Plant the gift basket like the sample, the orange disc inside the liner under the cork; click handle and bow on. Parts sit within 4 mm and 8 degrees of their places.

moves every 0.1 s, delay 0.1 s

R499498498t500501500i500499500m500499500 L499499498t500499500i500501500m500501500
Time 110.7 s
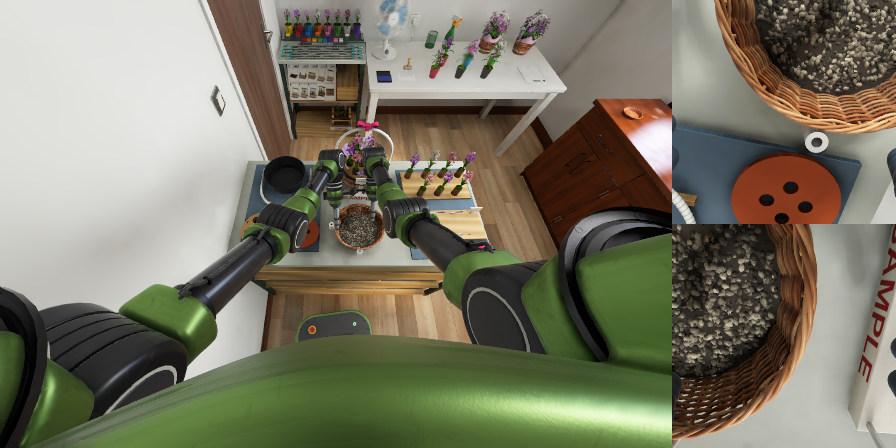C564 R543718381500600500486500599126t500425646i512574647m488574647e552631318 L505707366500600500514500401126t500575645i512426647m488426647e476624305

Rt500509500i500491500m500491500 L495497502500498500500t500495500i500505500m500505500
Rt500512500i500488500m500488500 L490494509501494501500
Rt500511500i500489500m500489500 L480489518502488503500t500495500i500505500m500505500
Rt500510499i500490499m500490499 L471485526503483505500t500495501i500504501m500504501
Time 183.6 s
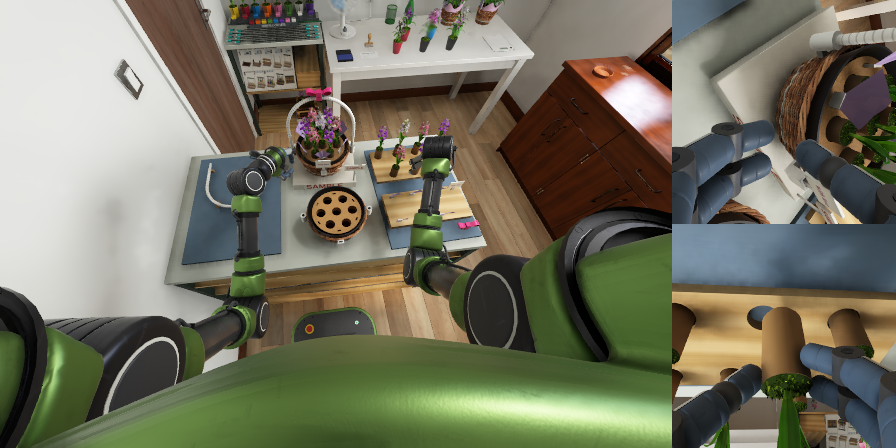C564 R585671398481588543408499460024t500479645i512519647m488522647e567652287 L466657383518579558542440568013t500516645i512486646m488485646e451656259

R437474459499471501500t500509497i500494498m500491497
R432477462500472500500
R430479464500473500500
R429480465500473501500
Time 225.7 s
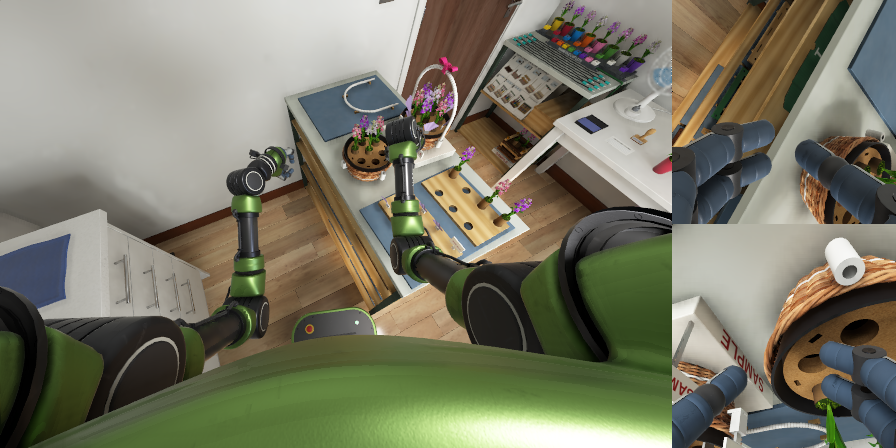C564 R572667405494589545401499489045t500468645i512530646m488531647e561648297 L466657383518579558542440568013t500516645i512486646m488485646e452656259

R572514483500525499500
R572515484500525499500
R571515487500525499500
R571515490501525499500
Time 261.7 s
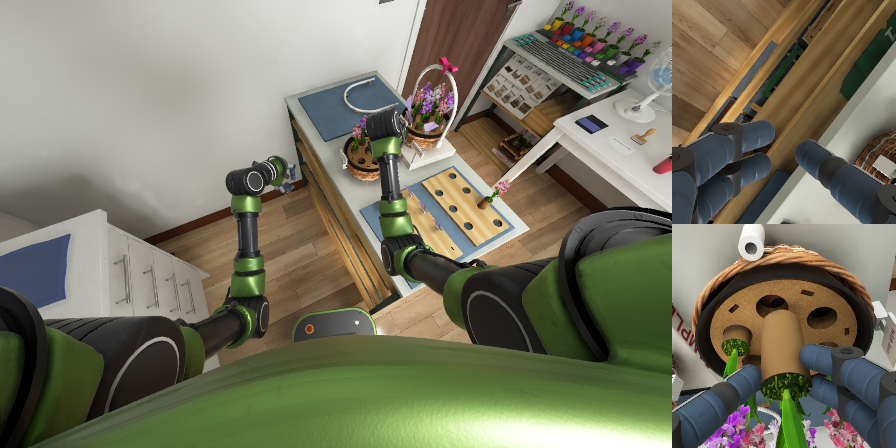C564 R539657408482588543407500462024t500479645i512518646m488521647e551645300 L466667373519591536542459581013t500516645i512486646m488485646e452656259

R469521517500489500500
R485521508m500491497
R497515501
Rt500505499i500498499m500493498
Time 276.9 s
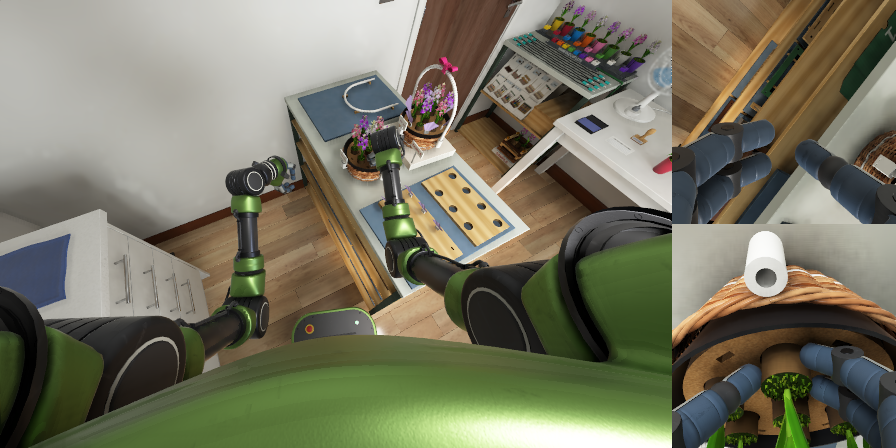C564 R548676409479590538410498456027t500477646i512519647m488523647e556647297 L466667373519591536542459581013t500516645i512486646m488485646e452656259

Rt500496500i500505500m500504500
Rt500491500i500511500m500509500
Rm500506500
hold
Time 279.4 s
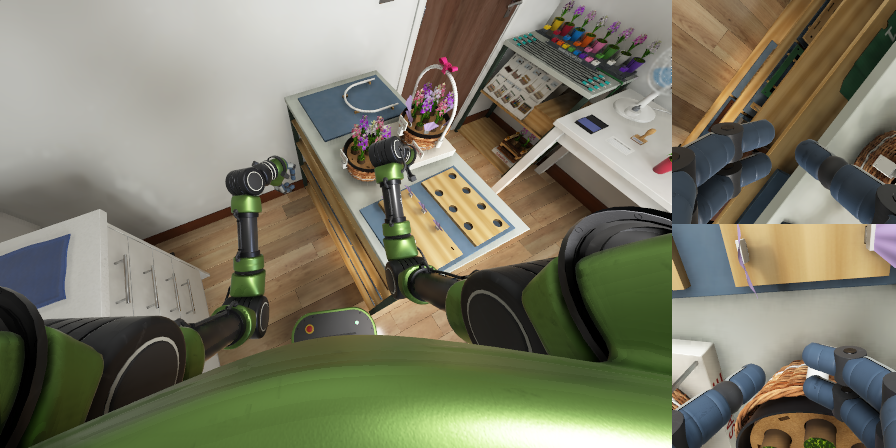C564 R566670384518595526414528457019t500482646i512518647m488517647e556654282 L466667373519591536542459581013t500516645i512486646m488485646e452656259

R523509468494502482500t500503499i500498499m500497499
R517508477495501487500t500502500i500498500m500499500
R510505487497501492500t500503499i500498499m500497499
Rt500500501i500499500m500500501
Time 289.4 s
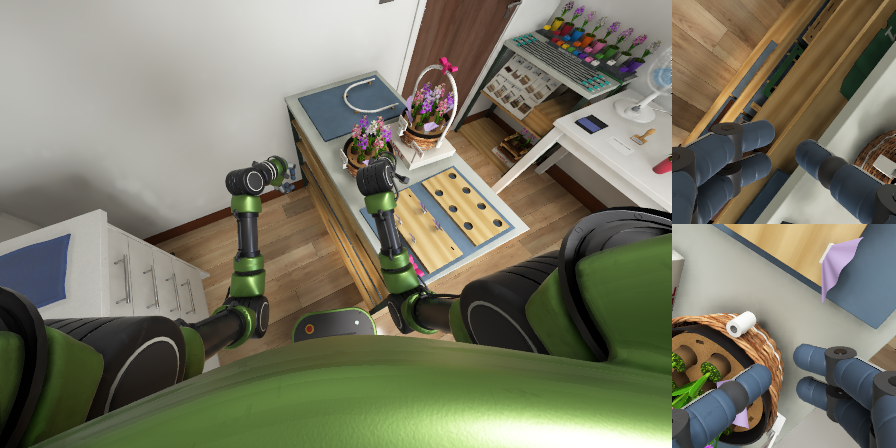C564 R546662368512591540449540424014t500484645i512514646m488515646e559658261 L466667373519591536542459581013t500516645i512486646m488485646e452656259

R523527433507531504500
R526524440506527504500
R528521449505522504500
R526515462504515503500
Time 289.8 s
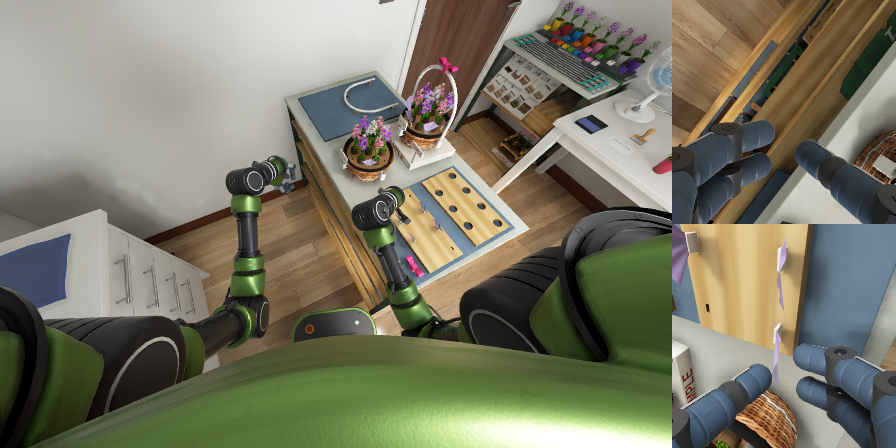C564 R555670347520589542425542448014t500484645i512515646m488515646e567658243 L466667374519591536542459581013t500516645i512486646m488485646e452656259

R522511473503510502500
R514506485501506501500
hold
hold
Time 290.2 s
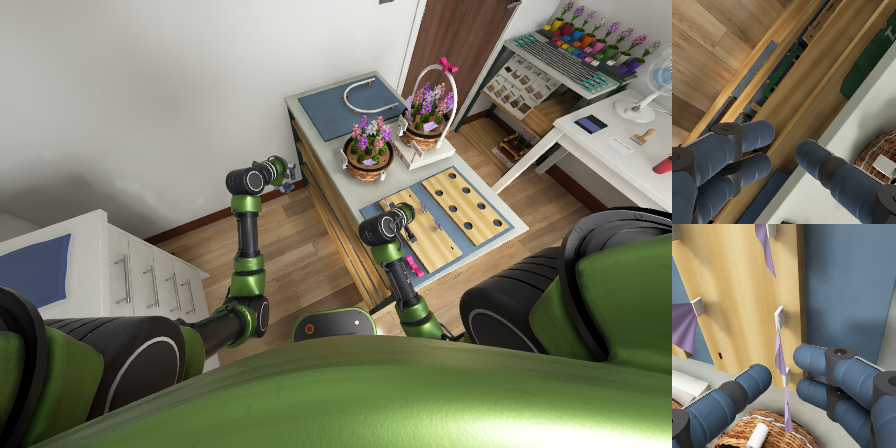C564 R561673341523588542420541456014t500484645i512515646m488515646e571657236 L466667374519591536542459581013t500516645i512486646m488485646e452656259

R500500498500500500500
hold
hold
R503508503
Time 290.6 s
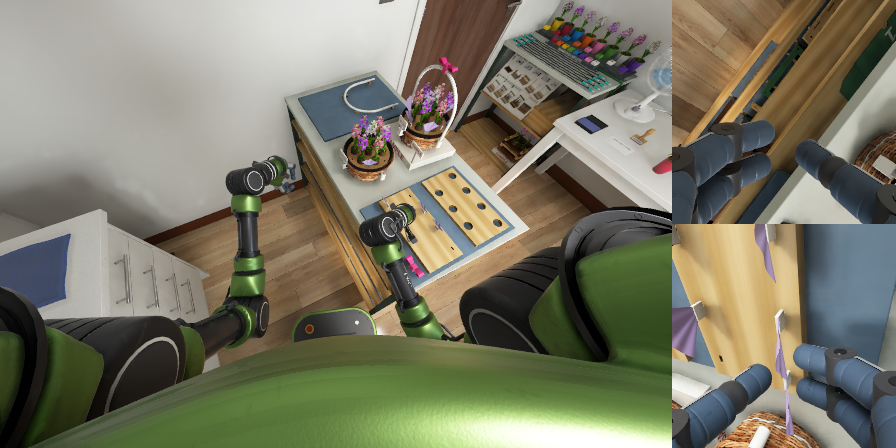C564 R561674341522588542420541456014t500484645i512515646m488515646e571656235 L466667374519591536542459581013t500516645i512486646m488485646e452656259

R505517507
R506522509
R506519508
R504512505
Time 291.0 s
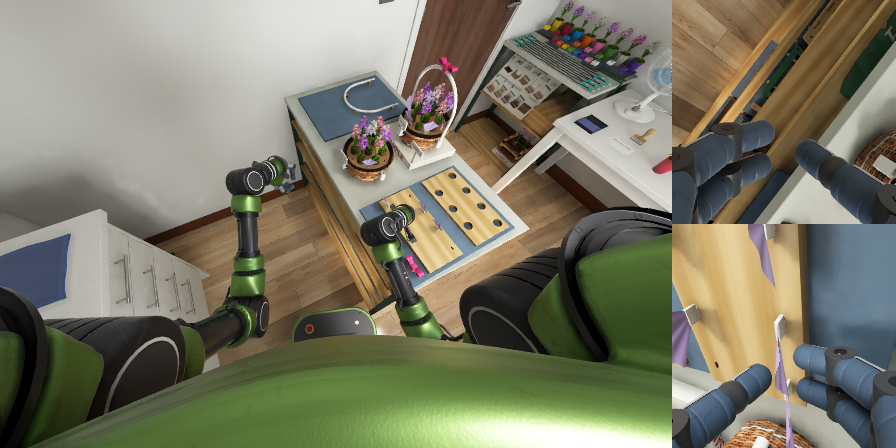C564 R563680343523588542420541456014t500484645i512515646m488515646e570656235 L466667374519591536542459581013t500516645i512486646m488485646e452656259

hold
hold
R500500499
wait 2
Rt500504500i500496500m500496500
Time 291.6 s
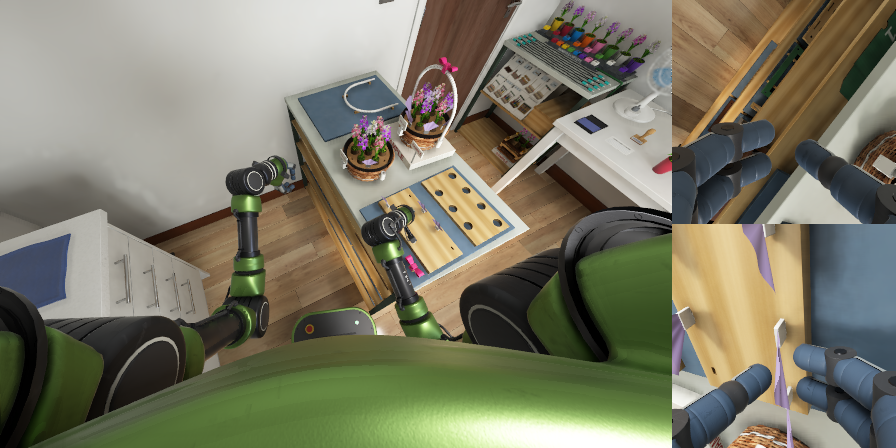C564 R563681344522588542420541456014t500484645i512514646m488515646e570657235 L466667374519591536542459581013t500516645i512486646m488485646e452656259

hold
Rm500496500
Rt500499500i500496500m500495500
Ri500496500
Ri500496500m500495500
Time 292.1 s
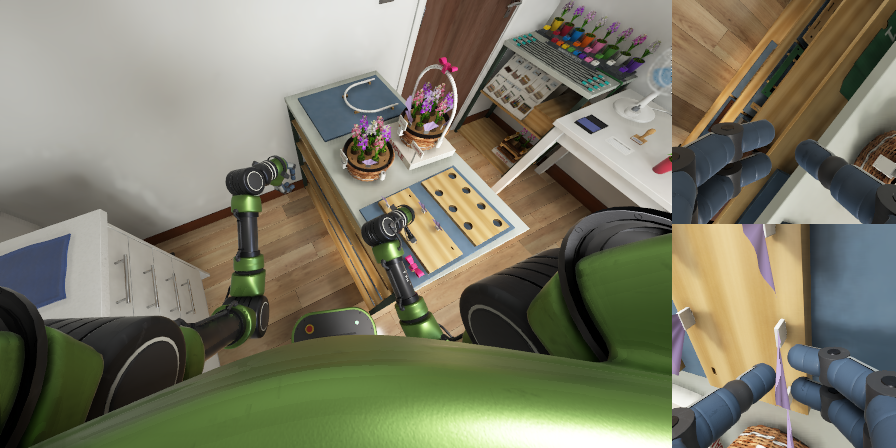C564 R563681344522588542420541456007t500486645i512510646m488510646e570657235 L466667374519591536542459581013t500516645i512486646m488485646e452656259

Ri500496500m500495500
Ri500501500m500499500
Rt500504499i500499499m500499499
Rt500507497i500497498m500497498
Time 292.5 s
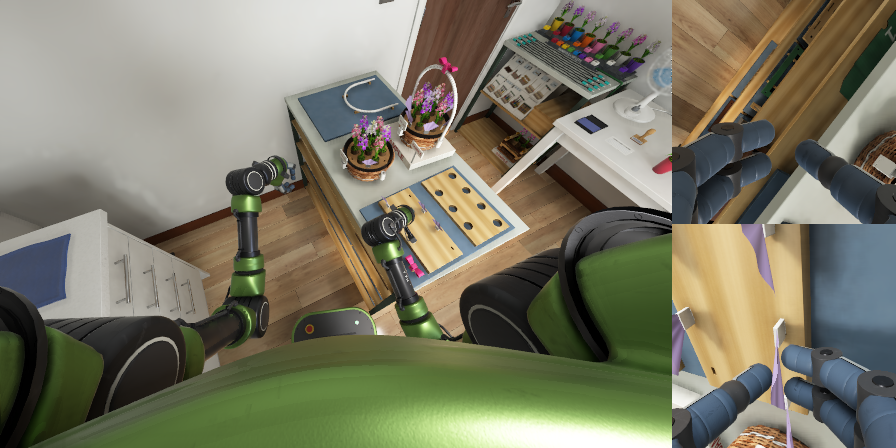C564 R563681344522588542420541456006t500484645i512508646m488507647e570657235 L466667374519591536542459581013t500516645i512486646m488485646e452656259

Rt500509496i500494497m500495497
Rt500507497i500495498
R500494499i500495498m500494497
R500486499t500506498
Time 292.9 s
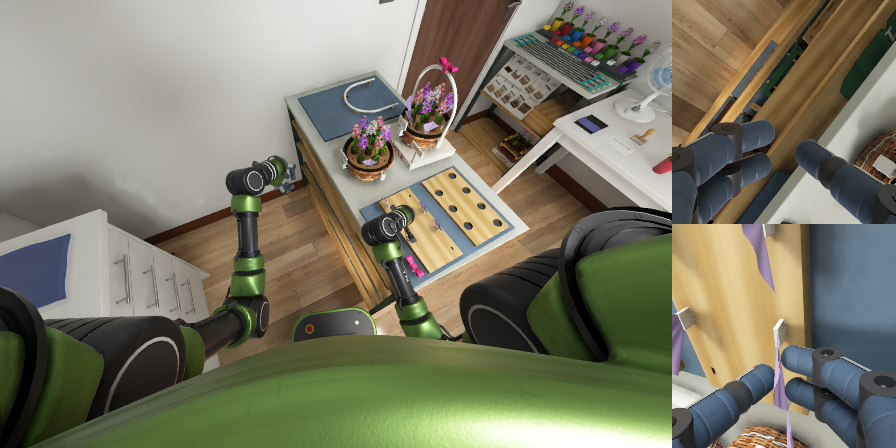C564 R563681344522588542420541456003t500487644i512507646m488507646e570657235 L466667374519591536542459581013t500516645i512486646m488485646e452656259

R499477501
R498471505
R495467515500501499500
R491463529500502499500
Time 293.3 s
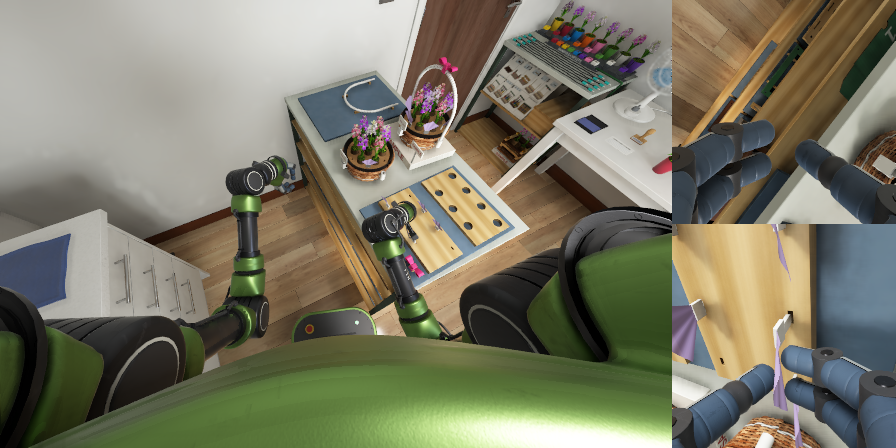C564 R563674345522588542420541456003t500486644i512507646m488507646e568657239 L466667374519591536542459581013t500516645i512486646m488485646e452656259

R483461541501502499500
R473461549
R463463551500501501500
R455466551500501502500
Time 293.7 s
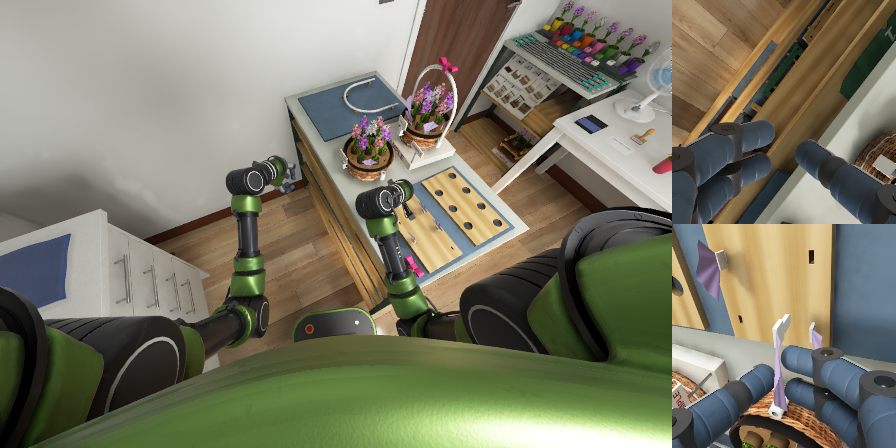C564 R556661359524588542420542458003t500486644i512507646m488507646e558658261 L466667374519591536542459581013t500516645i512486646m488485646e452656259

R450468549500500503500
R447471547499500504500
R445473546499500504500
R445475547499500504500
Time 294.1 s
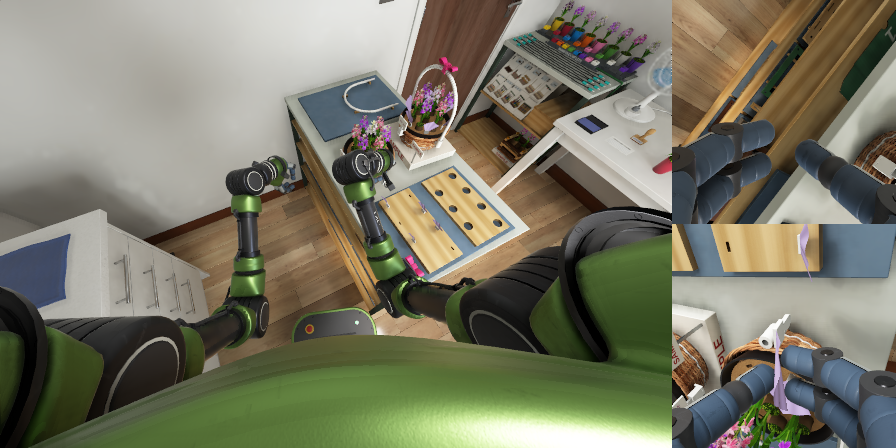C564 R539651376522589541418539458003t500486644i512507646m488507646e545652283 L466667373519591536542459581013t500516645i512486646m488485646e452656259

R448479551499500504500
R453483555
R463494559500500503500
R477508561500500502500
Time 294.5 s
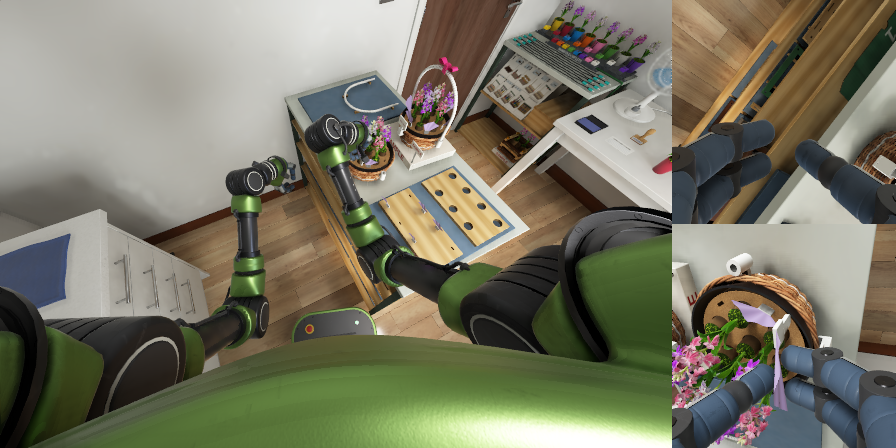C564 R521644394519590539416535458003t500486644i512507646m488507646e534640301 L466667373519591536542459581013t500516645i512486646m488485646e452656259

R492523553
R503532537499501501500
R507534520
R506530508
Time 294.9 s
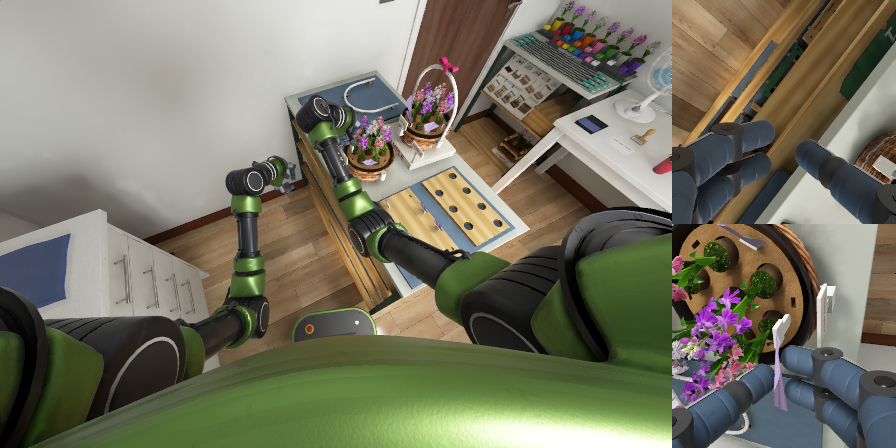C564 R517652410518591537416534458003t500486644i512507646m488507646e532633309 L466667373519591536542459581013t500516645i512486646m488485646e452656258

R504522502
hold
hold
hold
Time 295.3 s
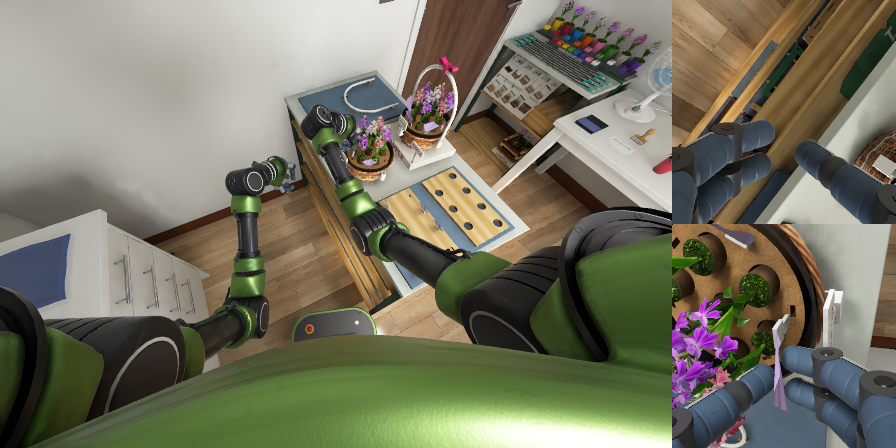C564 R518659412518591538415534459003t500486644i512507646m488507646e533634309 L466667373519591536542459581013t500516645i512486646m488485646e452656259

hold
hold
R500501496
R499503494
R499504494
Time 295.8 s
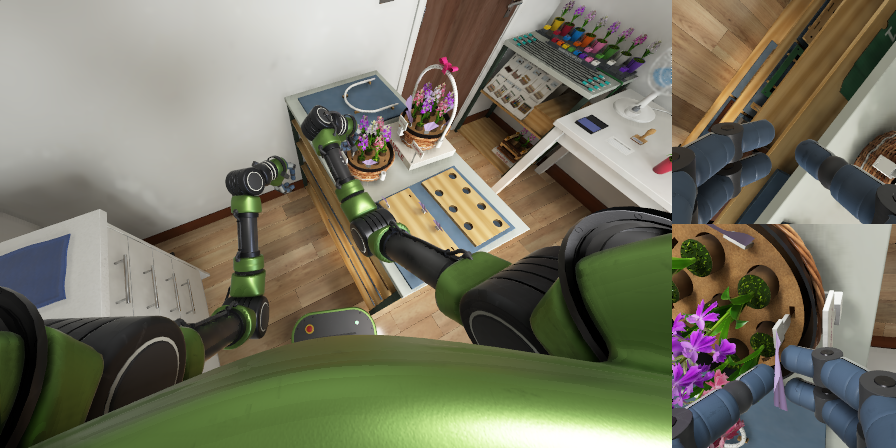C564 R518659411518591538415534458003t500486644i512507646m488507646e533635308 L466667373519591536542459581013t500516645i512486646m488485646e452656259

R500503497
R501503500
R501504502
hold
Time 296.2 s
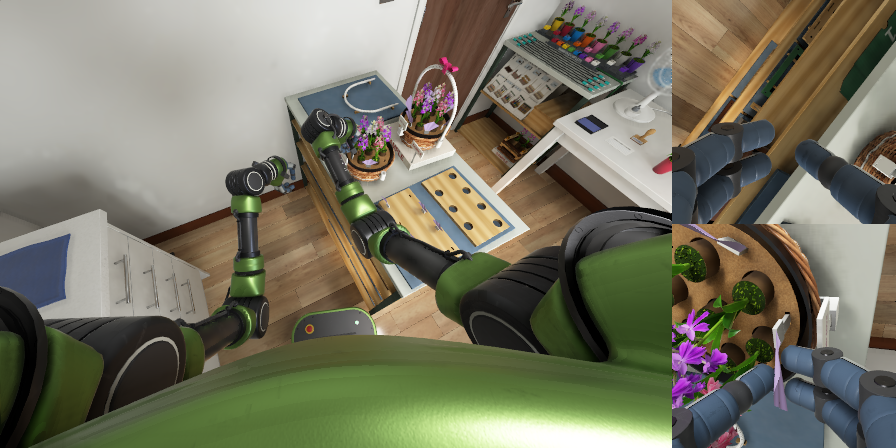C564 R518661411518591538415534458003t500486644i512507646m488507646e533635308 L466667373519591536542459581013t500516645i512486646m488485646e452656259

R501503500
hold
R501501499
hold
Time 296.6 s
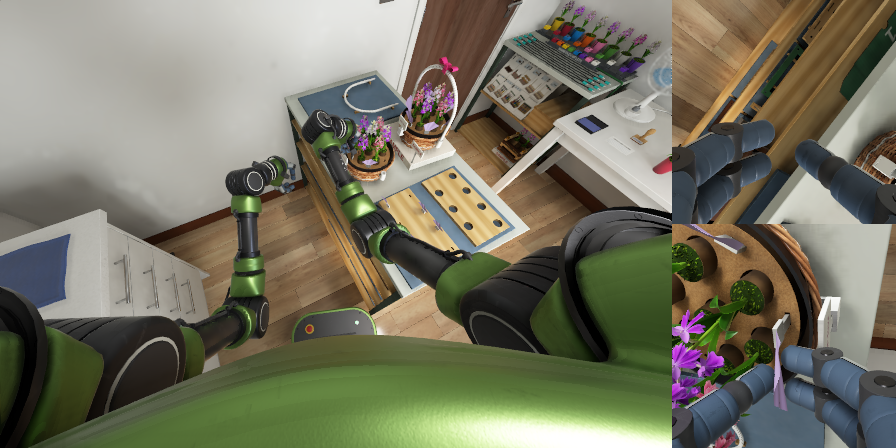C564 R518662411518591538415534458003t500486644i512507646m488507646e533635308 L466667373519591536542459581013t500516645i512486646m488485646e452656259

hold
R500504499500499500500
R500508498500498499500
R500511498
R500509498500498499500
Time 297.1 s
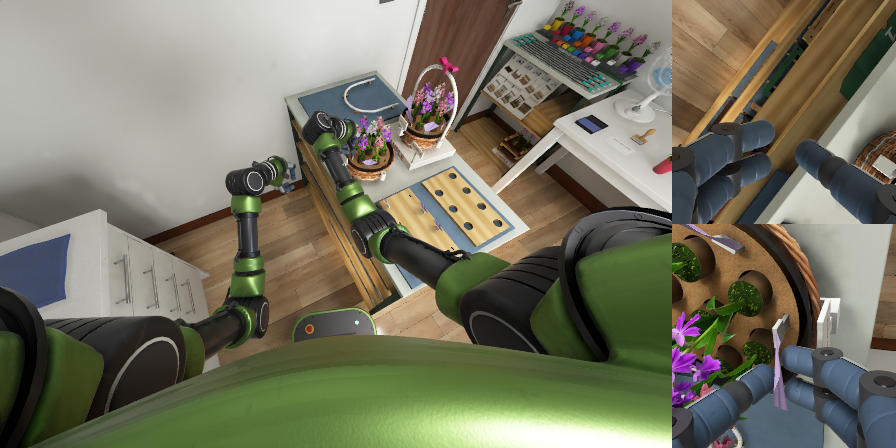C564 R518664411518591538416534457003t500486644i512507646m488507646e533636307 L466667373519591536542459581013t500516645i512486646m488485646e452656259

R500506498
hold
R500500499500499500500
hold
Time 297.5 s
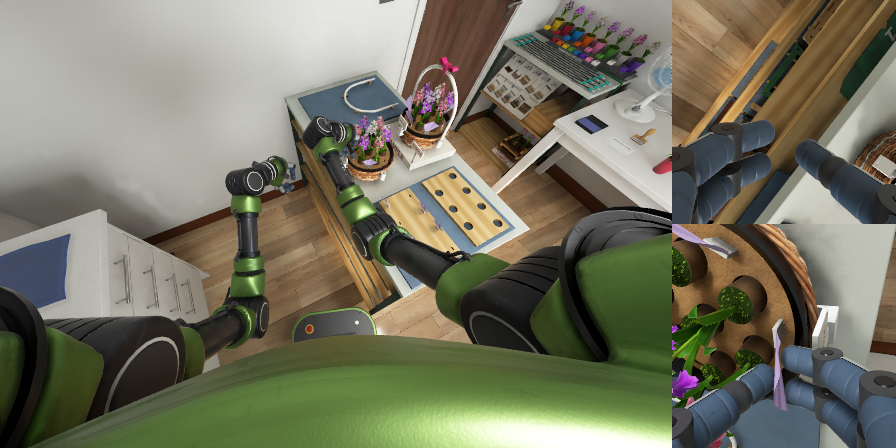C564 R518666411518591538417535456003t500486644i512507646m488507646e533636307 L466667373519591536542459581013t500516645i512486646m488485646e452656259

R501499499
hold
Rt500503499i500497499m500497499
Rt500501500i500499500m500499500
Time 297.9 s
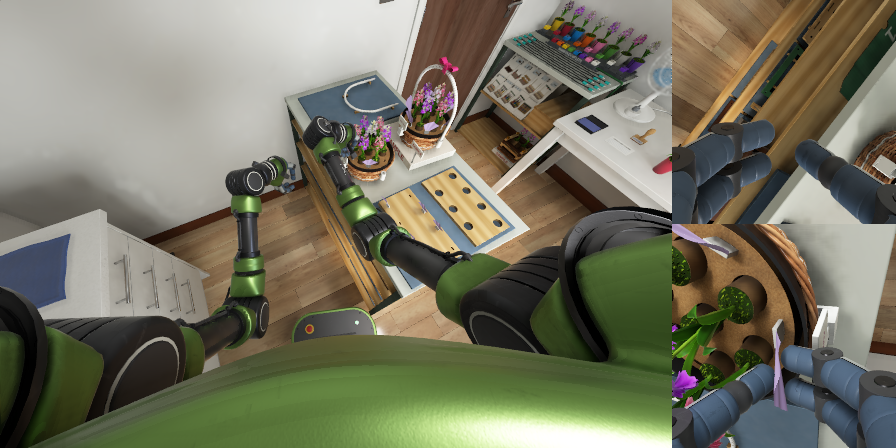C564 R518666411518591538417534456004t500486644i512507646m488507646e534636307 L466667373519591536542459581013t500516645i512486646m488485646e452656259

Rt500498500i500502500m500502500
Rt500498500i500503500m500502500
hold
Rt500499500i500501500m500501500
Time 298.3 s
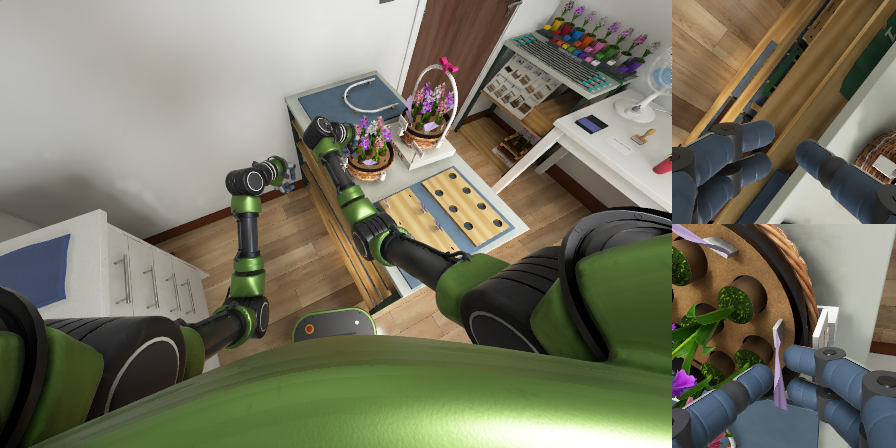C564 R518666411518591538417535456008t500484644i512509646m488509646e534636307 L466667373519591536542459581013t500516645i512486646m488485646e452656259

Ri500504500m500504500
Rt500502500m500504500
R499494497 L506500498500501500500
R498486494m500502500 L516501497500503500500
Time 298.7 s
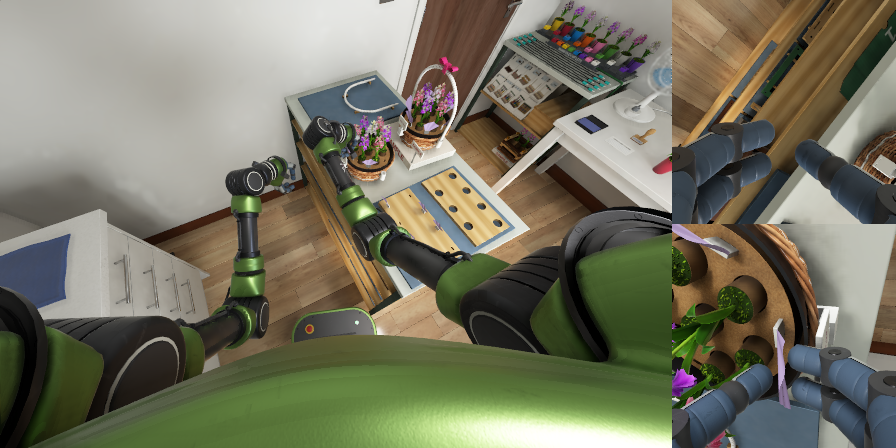C564 R518665411518591538417534456010t500485644i512512646m488513646e534636307 L467667373519591536542459581013t500516645i512486646m488485646e452656259

R496476491500500501500 L531502495500506500500
R495468489499501503500t500499500i500501500m500502500 L546503493500509500500
R497459492497502508500t500498501i500502501 L559504491500512500500
R503448496495503515500 L569504489500515500500
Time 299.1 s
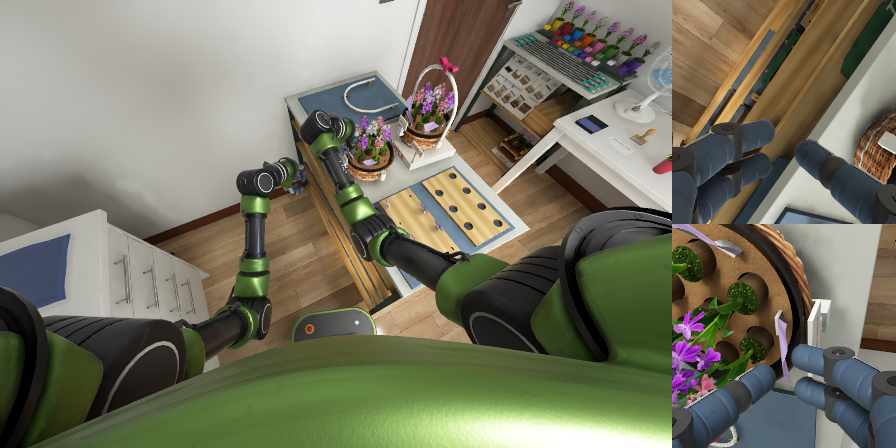C564 R516656408515592537416531456011t500485645i512514646m488514646e533636307 L480668372522591534549459577013t500516645i512486646m488485646e454656259

R519444500494504522500 L575505488500516500500
R539448499494505527500 L578505487500517499500
R558460494495506529500 L579505487500517499500
R570476486496506529500 L580504486501516499500
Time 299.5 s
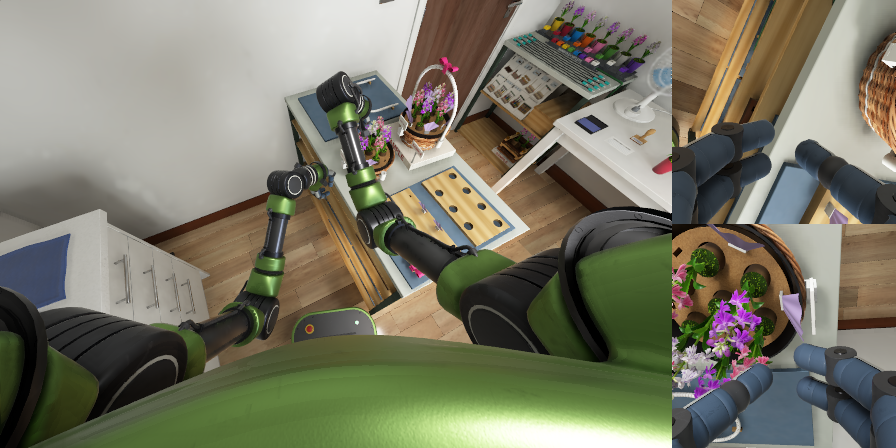C564 R526639408490595530409503460014t500484645i512515647m488515646e540632314 L506670368529591529563459566013t500516645i512486646m488485646e459655261

R574492479498507527500 L579504486501516500500
R574506473500508526500 L578504485500516500500
R570515469501510524500 L573504485500515499500
R567522466501511523500 L566503486500514499500
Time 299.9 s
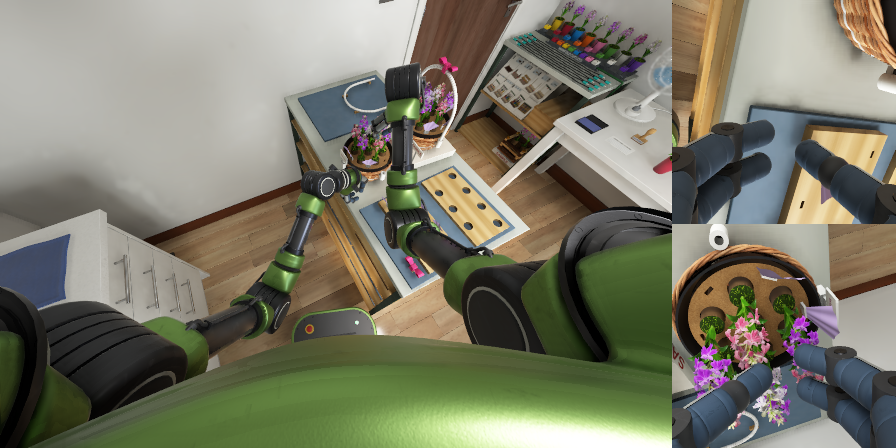C564 R550639400463588531409473468014t500484645i512515647m488515646e558639310 L532672364533591523574459553013t500516645i512486646m488485646e466653266

R560523465502511521500 L553503489500511499500
R552523467502510519500 L539501491500508499500
R541519472502508515500 L524500494501505499500
R529514478501506511500 L512499496
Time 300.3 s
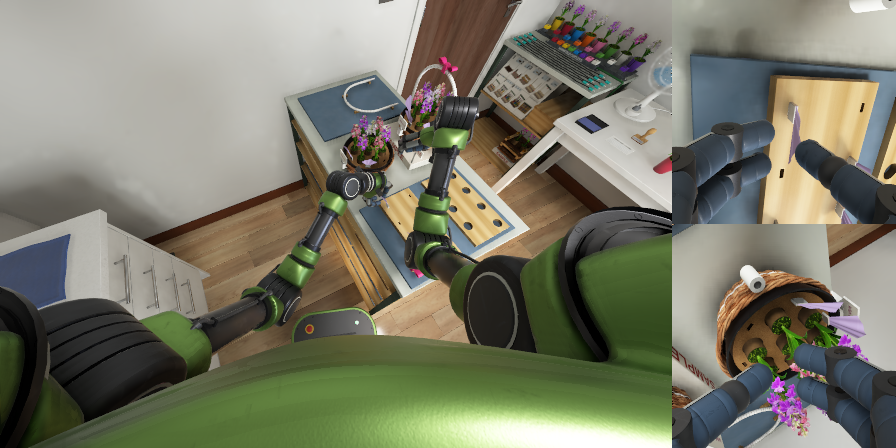C564 R569647390448577538415453478014t500484645i512515647m488515646e570647297 L548673361536591520579459545013t500516645i512486646m488485646e471651270

R518508486501504506500 L503500498500501500500
R508504492500502503500
hold
hold
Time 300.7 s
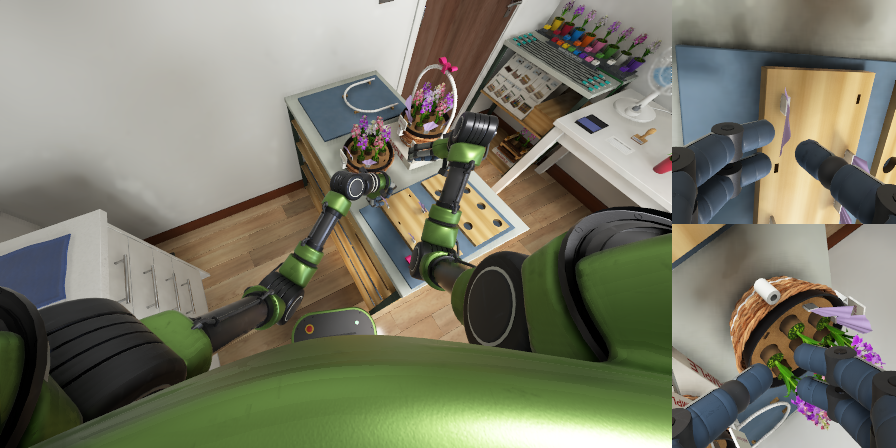C564 R574649387445573540417448481014t500484645i512515647m488515646e572649293 L549673361536591519580459544013t500516645i512486646m488485646e472650270

R500499499
hold
hold
hold
R498498499
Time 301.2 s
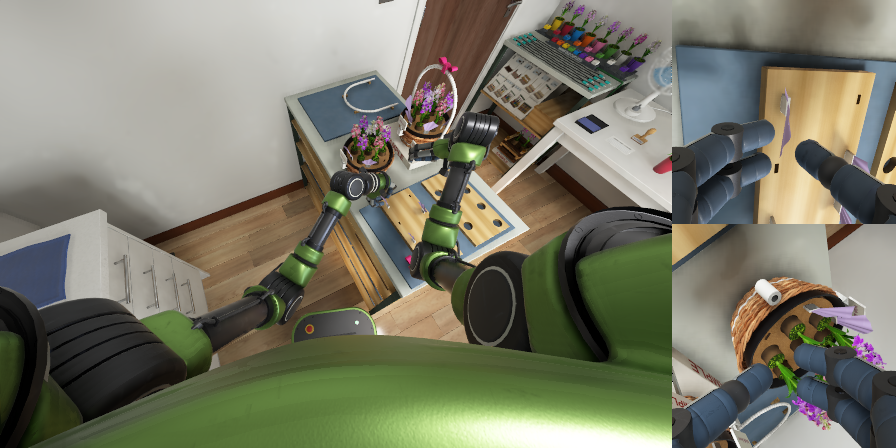C564 R574649387445573540417448481014t500484645i512515647m488515646e572649293 L549673361536591519580459544013t500516645i512486646m488485646e472650270

L498499499
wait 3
R499499499 L501505500
L502511502
L504516503
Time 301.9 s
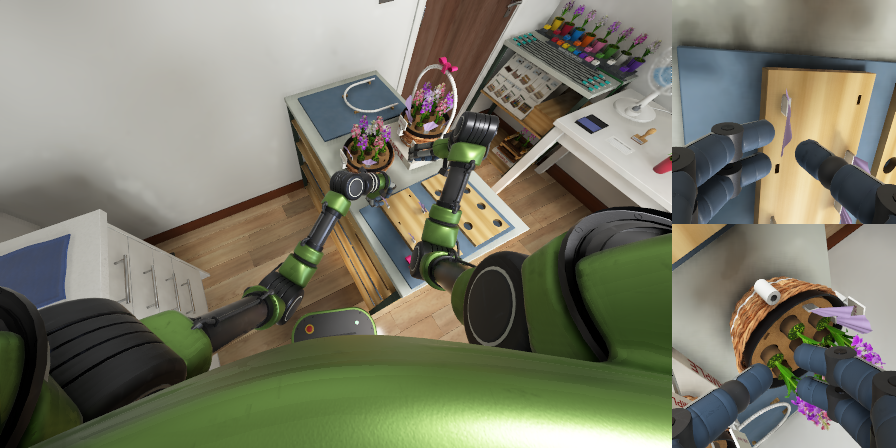C564 R574649387445573540417448481014t500484645i512515647m488515646e572649293 L549674361536591519580459544013t500516645i512486646m488485646e472650270

L505517503
L505515502
L504512502501500500500
L502507501
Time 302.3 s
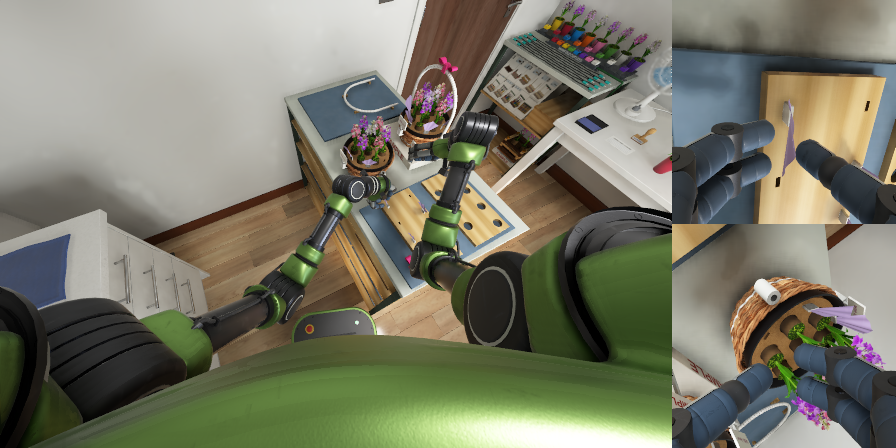C564 R574649387445573540417448481014t500484645i512515647m488515646e572649293 L551679362536591519580459544014t500516645i512486646m488485646e473650271

L500503500
hold
hold
hold
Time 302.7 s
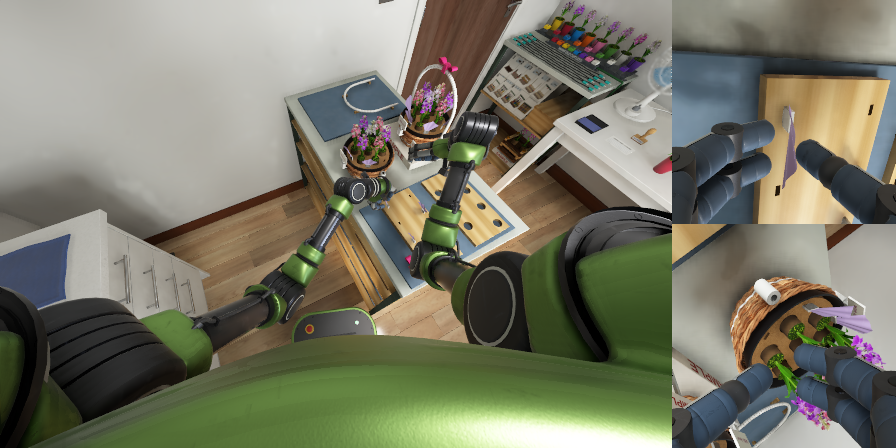C564 R574649387445573540417448481014t500484645i512515647m488515646e572649293 L552681363536591520580459544014t500516645i512486646m488485646e473650271

Li500504500m500504500
hold
Li500504500m500504500
Li500504500m500504500
Li500504500m500504500
Li500504500m500504500
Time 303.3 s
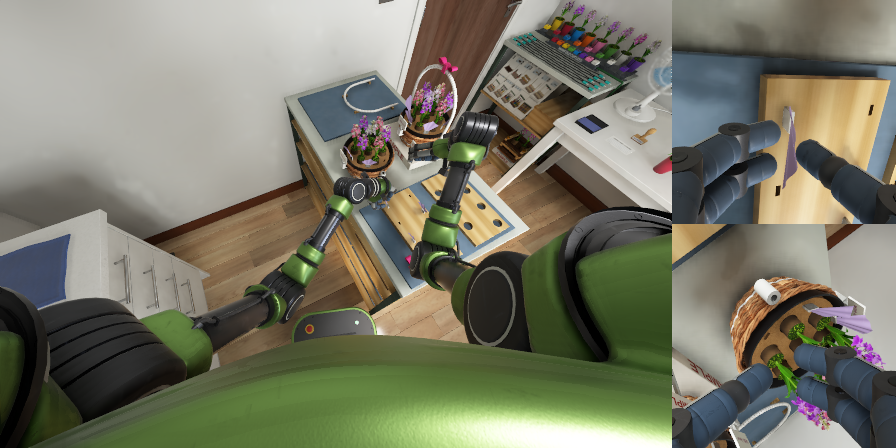C564 R574649387445573540417448481014t500484645i512515647m488515646e572649293 L552681363536591520580459544009t500516645i512490646m488490646e473650271

Li500505500m500505500
Li500499500m500499500
Lt500496499i500502499m500501499
Lt500493497i500503498m500503498
Lt500491497i500506498m500505498
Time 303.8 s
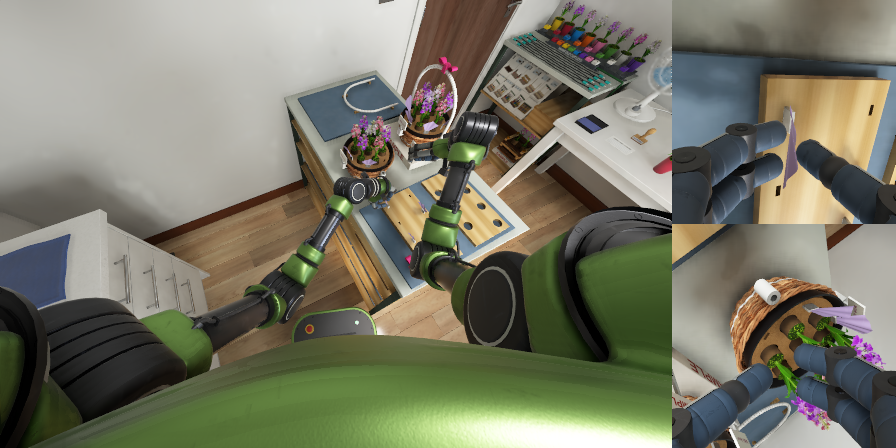C564 R574649387445573540417448481014t500484645i512515647m488515646e572649293 L552681363536591520580459544004t500515645i512493646m488493646e473650271

Li500505498
L499494499i500506497m500505498
L499484499
L497474498500502500500
L493469496500505501500i500505498
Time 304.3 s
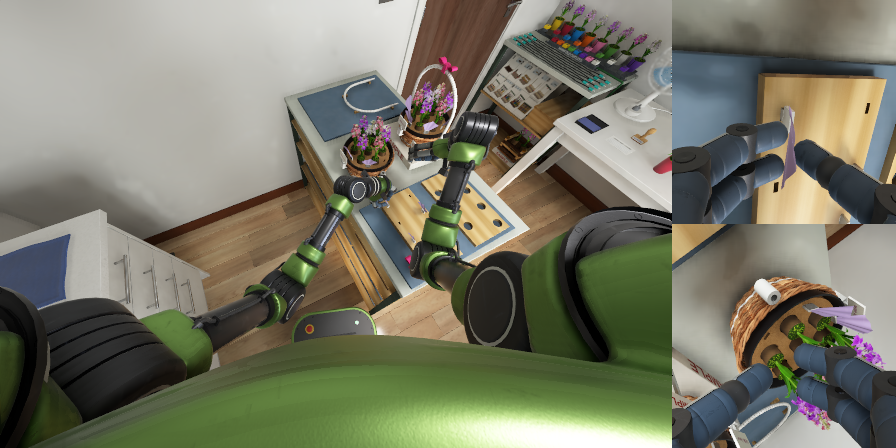C564 R574649387445573540417448481014t500484645i512515647m488515646e572649293 L551677363536591520580459543004t500514645i512493646m488493646e473650271

L485468491499509502500
L476467487498513504500
L473470485498515504500
L475476487498513504500
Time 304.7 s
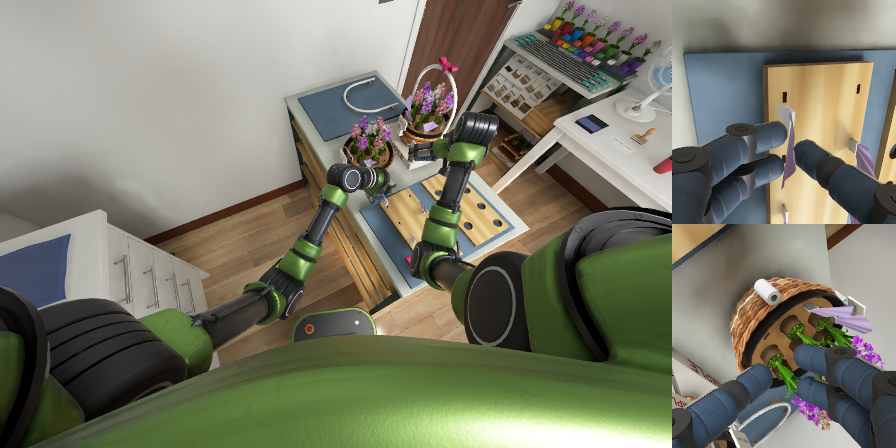C564 R574649387445573540417448481014t500484645i512515647m488515646e572649293 L545666359535593514586462533004t500514645i512493646m488493646e471649273

L482484490499510502500
hold
L496496497
hold
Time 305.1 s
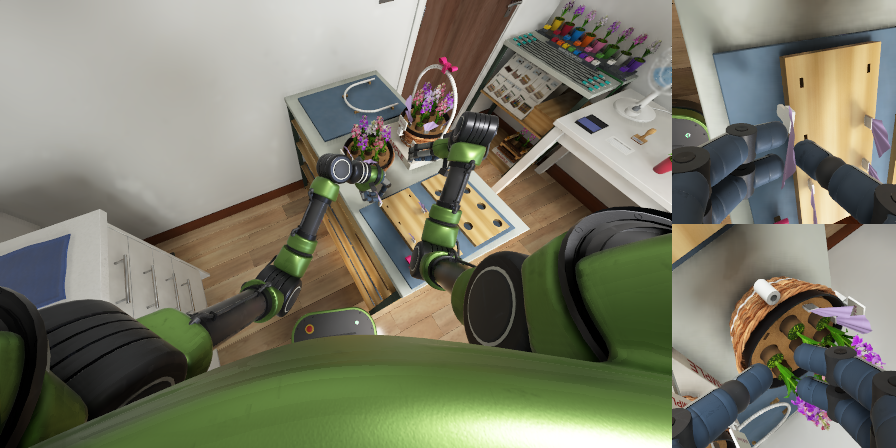C564 R574649387445573540417448481014t500484645i512515647m488515646e572649293 L541662357535593510590464526004t500514645i512493646m488493646e471649274

hold
L499499499
R499496499e500496501 L499496499e501496502
R499490499e500491501 L499490499e501490502
R499482499e500483501 L499482499e501482501
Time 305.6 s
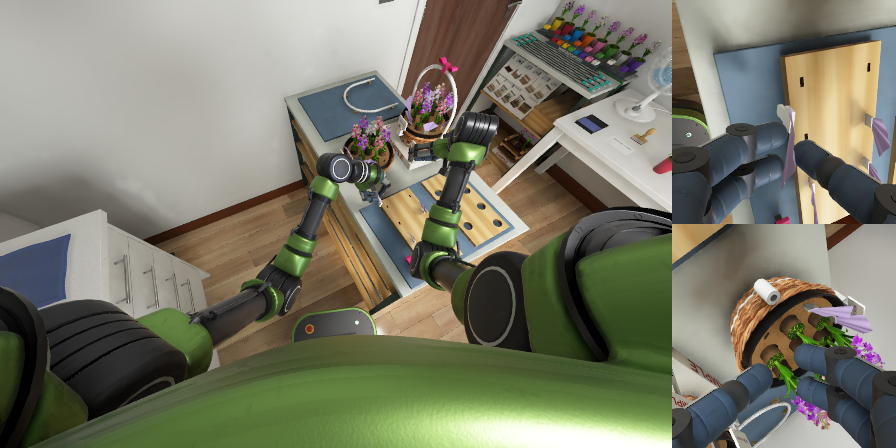C564 R574649387445573540417448481014t500484645i512515647m488515646e572649293 L541662357535593510590464526004t500514645i512493646m488493646e471649274

R499475498e500477501 L499475498e501476502
R499468498e500473503 L499469498e501473502
R499468498e501472503 L499469498e501472503
R499468499e501472503 L499469499e502472503
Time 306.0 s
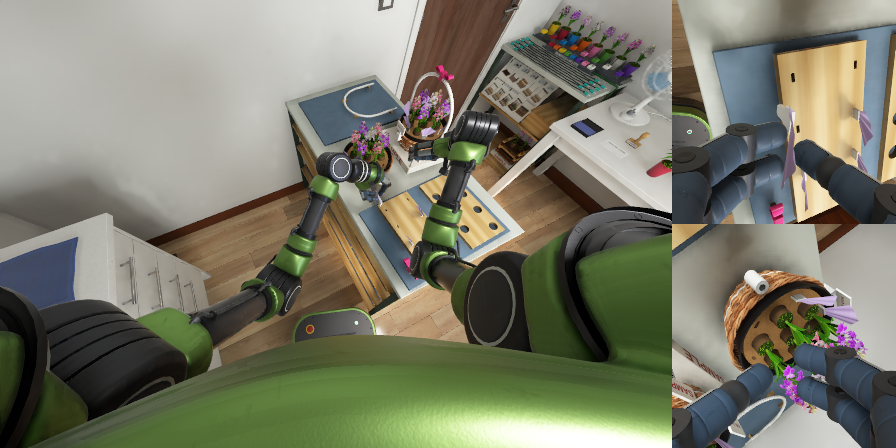C564 R574647387445573540417448481014t500484645i512515647m488515646e572648294 L541661357535593510590464526004t500514645i512493646m488493646e471649275

R499471499e500473502 L499471499e501472502
R499472499e500473501 L499472499e501472502
R499473499e500473500 L499473499e501472502
R499473498e500473500 L499473499e501472501
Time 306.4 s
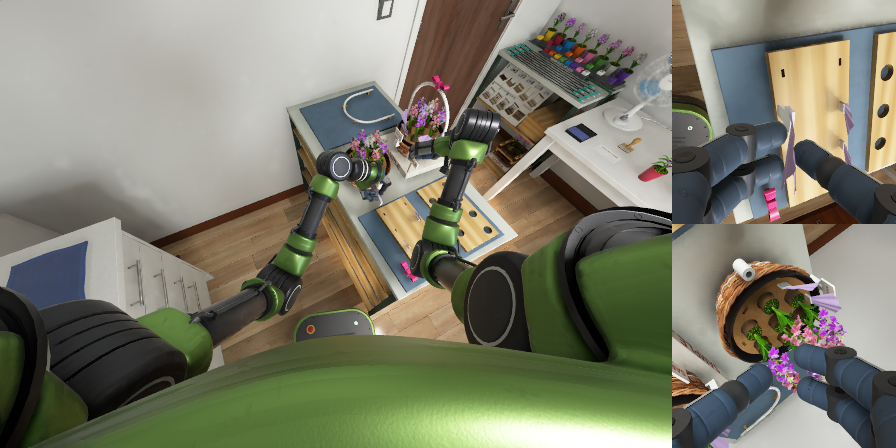C564 R574647387445573540417448481014t500484645i512515647m488515646e572648294 L541661357535593510590464526004t500514645i512493646m488493646e471649275

R499473498e500473500 L499473499e501472501
R499472498e500473500 L499472499e501472502
R499472499e500473501 L499472498e501472502
R499473499e500473501 L499473498e501473501
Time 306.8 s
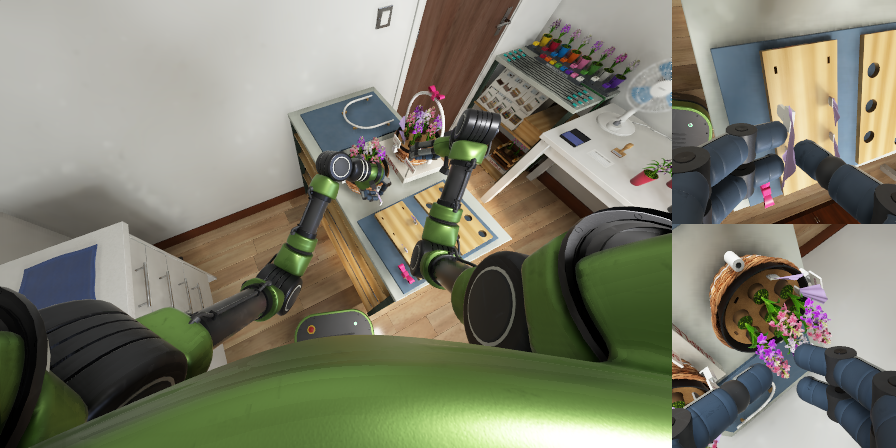C564 R574647387445573540417448481014t500484645i512515647m488515646e572648294 L541661357535593510590464526004t500514645i512493646m488493646e471649275

R499473499e500473501 L499474498e501473501
R499474499e500474500 L499475499e501473501
R499477498e499475498 L499478499e500473500
R499484498e499479497 L499483499e500478500
